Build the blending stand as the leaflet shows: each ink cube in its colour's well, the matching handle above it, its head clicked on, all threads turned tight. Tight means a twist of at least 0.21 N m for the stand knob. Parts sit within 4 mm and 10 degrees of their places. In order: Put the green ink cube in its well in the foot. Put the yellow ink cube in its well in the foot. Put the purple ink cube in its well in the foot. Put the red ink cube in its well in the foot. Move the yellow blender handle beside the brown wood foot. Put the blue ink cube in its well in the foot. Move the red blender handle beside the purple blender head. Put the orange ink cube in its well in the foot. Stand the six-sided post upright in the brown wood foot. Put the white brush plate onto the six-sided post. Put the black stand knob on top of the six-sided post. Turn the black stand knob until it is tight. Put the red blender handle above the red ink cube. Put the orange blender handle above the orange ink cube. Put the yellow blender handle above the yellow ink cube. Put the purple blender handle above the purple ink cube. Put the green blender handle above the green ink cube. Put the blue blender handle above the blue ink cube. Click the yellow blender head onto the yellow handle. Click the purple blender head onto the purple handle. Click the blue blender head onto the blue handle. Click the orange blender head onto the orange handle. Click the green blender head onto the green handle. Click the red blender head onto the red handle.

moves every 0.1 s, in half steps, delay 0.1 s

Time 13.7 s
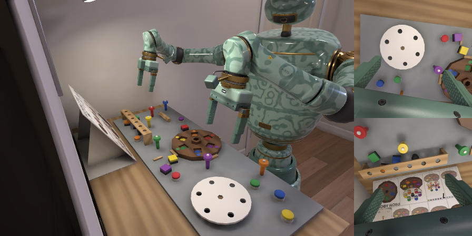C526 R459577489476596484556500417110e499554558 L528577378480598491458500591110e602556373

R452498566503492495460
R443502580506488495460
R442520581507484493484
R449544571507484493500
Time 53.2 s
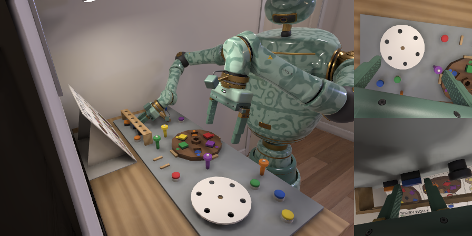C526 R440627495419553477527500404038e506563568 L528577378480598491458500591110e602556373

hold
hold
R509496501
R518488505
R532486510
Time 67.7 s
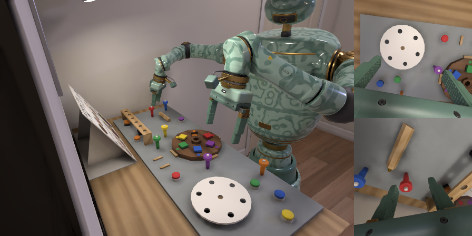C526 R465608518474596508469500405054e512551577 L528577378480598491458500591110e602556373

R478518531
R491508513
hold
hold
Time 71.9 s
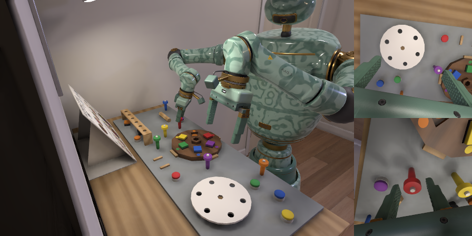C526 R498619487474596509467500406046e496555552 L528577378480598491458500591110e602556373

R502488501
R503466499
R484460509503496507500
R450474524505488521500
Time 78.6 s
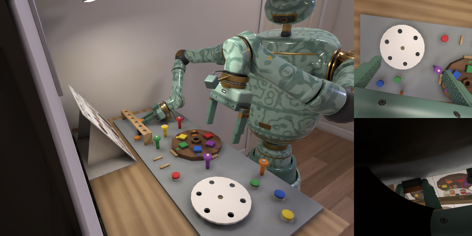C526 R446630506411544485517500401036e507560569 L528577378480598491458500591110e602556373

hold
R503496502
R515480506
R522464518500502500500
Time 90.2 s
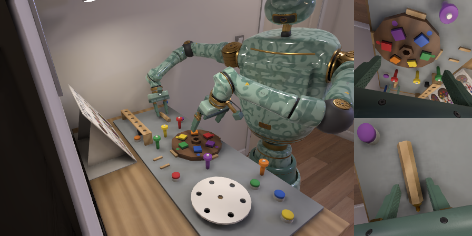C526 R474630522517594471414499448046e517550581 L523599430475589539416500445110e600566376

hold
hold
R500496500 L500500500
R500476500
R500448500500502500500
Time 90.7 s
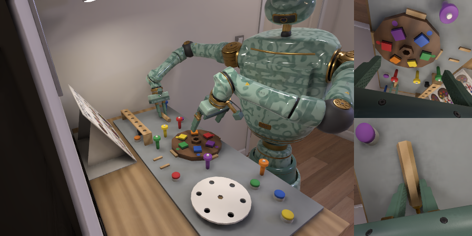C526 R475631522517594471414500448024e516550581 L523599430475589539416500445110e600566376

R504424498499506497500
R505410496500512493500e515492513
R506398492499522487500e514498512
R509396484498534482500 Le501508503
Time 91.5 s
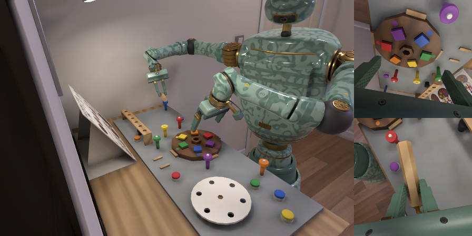C526 R478597516523591464403516480024e520547584 L523599430475589539416500445110e600567377

R534488443506556456500
R536492440505556457500
R537494436505556457500
R537496436505556457500
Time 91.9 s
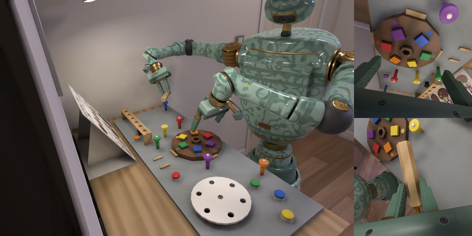C526 R485593504534583457413546520024e516547581 L523599430475589539416500445110e600567377

R534496436508556457500
R534496436507556458500
R534496436508556457500
R536496437509554455500
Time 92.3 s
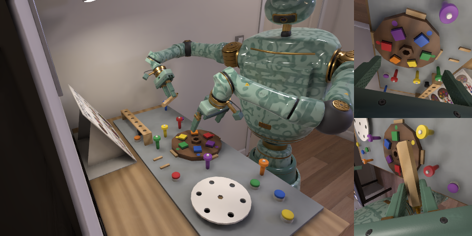C526 R492592491539574446447566553024e514548579 L523599430475589539416500445110e600567377

R536494437511546452500
R536494437513542446500
R537496438515540443500
R537496438515538443500
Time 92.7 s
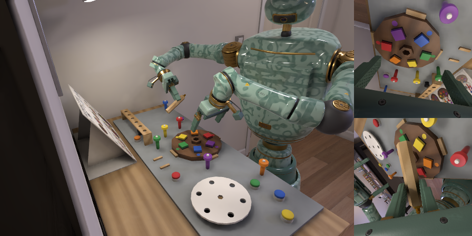C526 R500592477544565438495571570024e511551575 L523599430475589539416500445110e600567377

R536494437515538443500
R536494437516538441500
R536496437515538443500
R536496437515538443500
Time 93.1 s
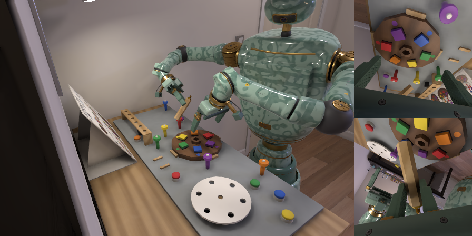C526 R508591464551552432543553573024e506555569 L523599430475589539416500445110e600567377

R532496439515538443500e484510474
R529504444516536445500
R521530459513530453500
R515556474512520462500
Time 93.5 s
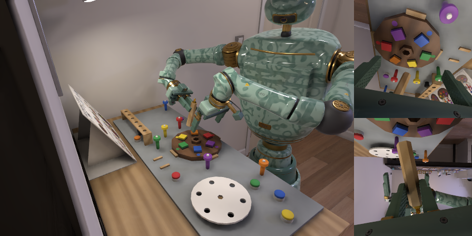C526 R515591451551539423577519561024e502558563 L523599430475589539416500445110e600567376

R508558488506512477500
R504548498502506489500
R502526501e502516497
Re503510499
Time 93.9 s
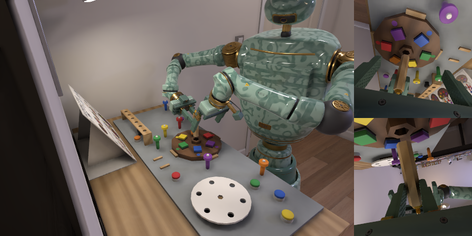C526 R517602447550533420585500553024e501564560 L523599430475589539416500445110e600567376

hold
hold
R502500501
R503504502
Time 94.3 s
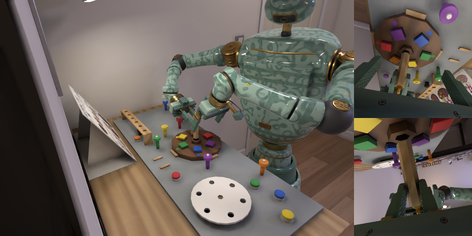C526 R517603447550534420585500553024e501565560 L523599430475589539416500445110e600567377

R502508504499500502500
R501508506
R501510503499500502500e503512502
R500510500e504516501
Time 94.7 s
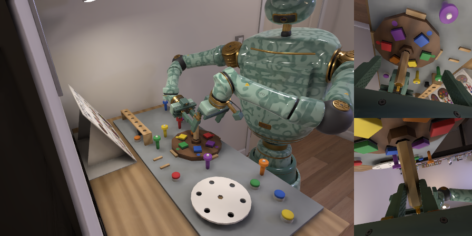C526 R517605447550533420585500553024e502565560 L523599430475589539416500445110e600567377

R500510500
R502510501
R502512501
R502512501
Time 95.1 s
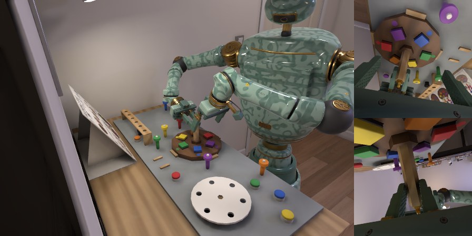C526 R517607447549533420585501553024e502568560 L523599430475589539416500445110e600567377

R502512501e504516501
R502510501
R501510503
R502510501
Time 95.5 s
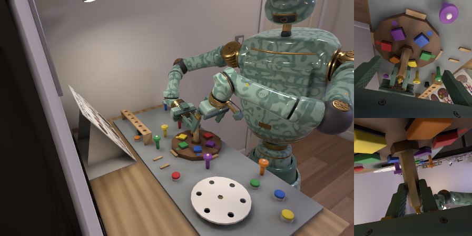C526 R517610447549533420585501553024e503570560 L523599430475589539416500445110e600567377

R502508501
hold
hold
R501502503500500500515
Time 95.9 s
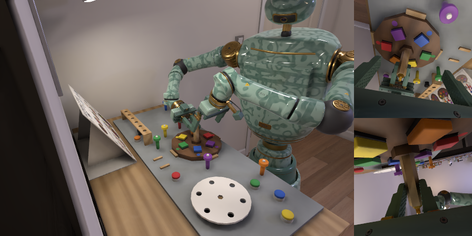C526 R517611447549533420585501553024e503571560 L523599430475589539416500445110e600567377

hold
hold
hold
R496494509e505504506 L502502497495506504500
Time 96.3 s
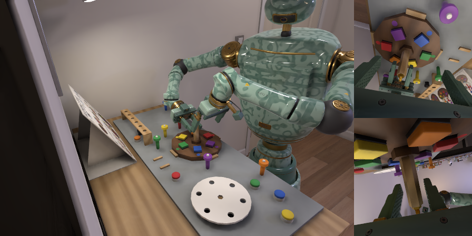C526 R517611448549533420585501553039e503571560 L523599430475589539416500445110e600567377

R485488526e511496522 L505508489487520508500
R480480537502496508500e511482527 L506514480478534514500
R482472536501490523500 L508518474472544520500
R492468526501484537500 L510520468467552523500
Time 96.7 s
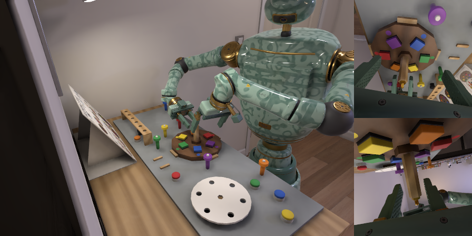C526 R513608453549536421584504554039e505570563 L524601427474591533408488462110e601568376

R501468513502478550500 L509518465464554524500
R507468505504474558500 L508514460461552522500
R507468500506474562500 L510512451454550517500
R507466500505472559540 L510506444449546514500
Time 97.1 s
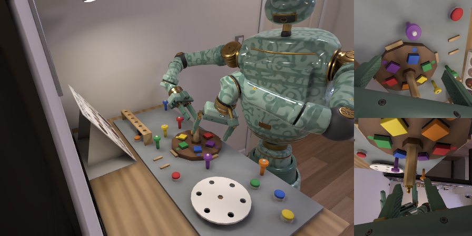C526 R514602456544555429567532567039e504563565 L526605418469593519406468505110e604571375

R509466501506468558540 L509498441448544515500
R509466501509462554540 L509488434447540514460
R511466502512458550532 L512478423442536514460
R509466504513458548500 L513466417439530511470
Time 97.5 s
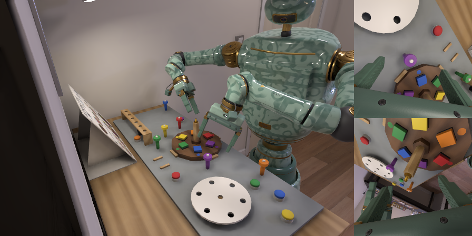C526 R515595456532575442530550582102e501561561 L528604405461592494418468547083e608569371

R508466503515458549500 L516452414438524513500
R508464503516456547500 L520440412437518515500
R508464503517454543500 L525432410435514516500
R509466504520452538500 L529436418435514514500
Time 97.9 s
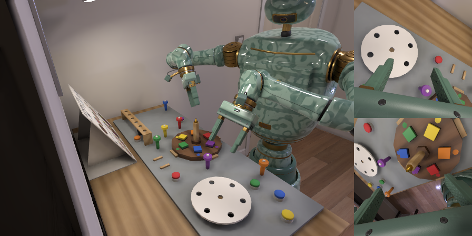C526 R516587457518590460486543589110e496559549 L531593386448577462430488571069e616565366

R508464506524448536500 L530446431434514511500
R507462505526448533500 L527474450438518501500
R507464505526450533500 L521514473440522488500
R507466505524454529500 L517550497443522473500
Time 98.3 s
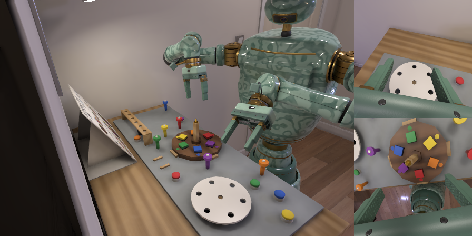C526 R518580458505598480445519581110e491552535 L537585373439550439440521578069e626563361

R505472503519462522500 L511574515448518462500
R502482504513476516500 L510582528450516456500
R501492503507490507500 L510578538450514456500
R500498500502498501500 L511570544448512455500
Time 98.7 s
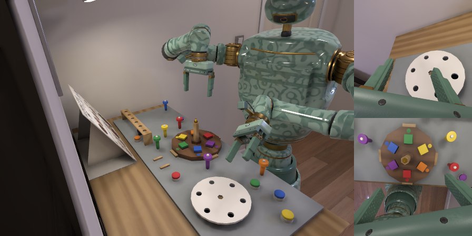C526 R519575458493599492425500567110e491542525 L539600376442541430463564568069e623568363

R500500500 L513562548448510455500
L515554552450510456500
L515552556450510456500
L509544543457508461500
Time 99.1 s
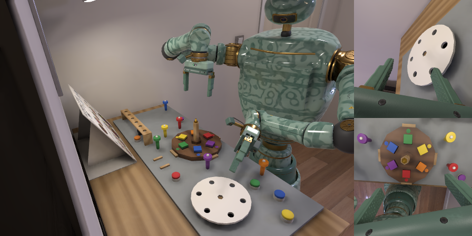C526 R518575458493599492425500566110e491542524 L542613387447531421494592539069e614579371

L501534520468506473500
L496520502483502486500
L498508499495500494500
hold
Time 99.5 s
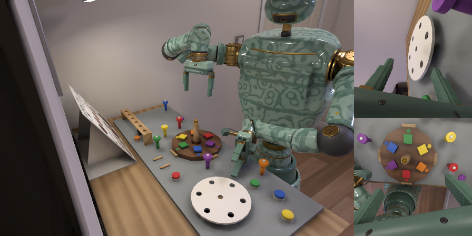C526 R518575458493599492425500566110e491542524 L542620391449523417512597520069e609586378

hold
hold
L487504487
L475510473499500502500
L472512466
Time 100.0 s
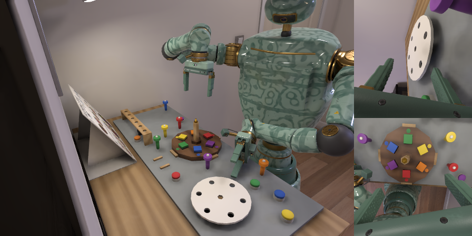C526 R519575458493599492425500566110e491542524 L542620390449523417512597520069e608585378

L478510465
R502498501 L485506475e487468494
L493502485502502501482
hold
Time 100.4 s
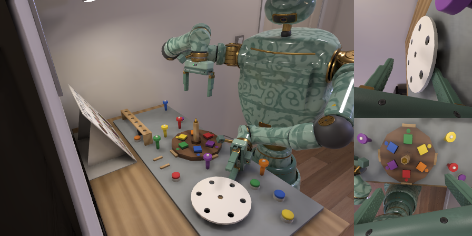C526 R518575458493599492425500566110e491542524 L537623383449522417512597519069e604578377

hold
L500498500
L500498500500500500480
hold
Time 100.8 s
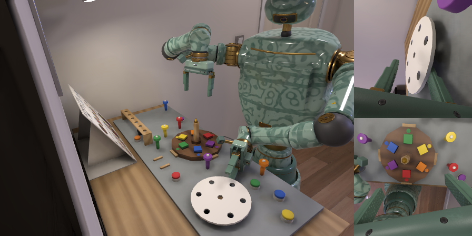C526 R518575458493599492425500566110e491542524 L536623382448523417511597520051e604576377

L502500501500500500483
hold
L500498500500500500486
L500498500
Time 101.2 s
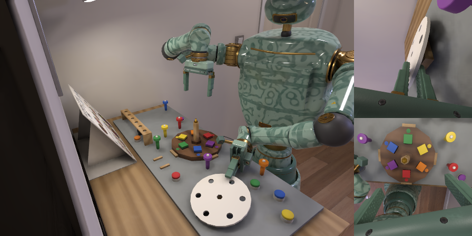C526 R518575458493599492425500566110e491542524 L536623382448523417511597520014e604576377

hold
hold
L502496501500500500500
L502474501492500504500
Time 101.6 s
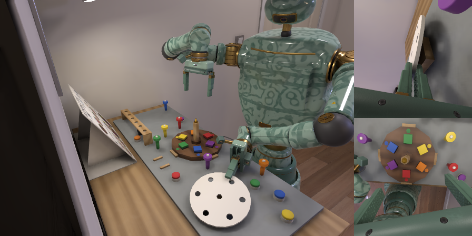C526 R518575458493599492425500566110e491542524 L536623382448522417511598519006e604577377

L500448500483500510500
L500432500474500516500
L494424501471500517500
L479420502480506511500
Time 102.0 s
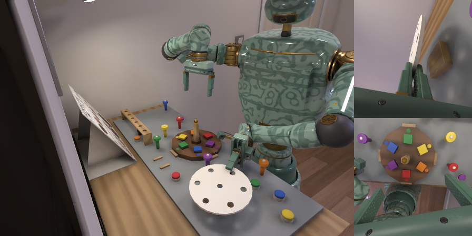C526 R518575458493599492425500566110e491542524 L536612382447507415503600506006e605577376

L461416504491514506500
L448412508498520503500e470394491
L444412518499526502500
L448422544499538502500
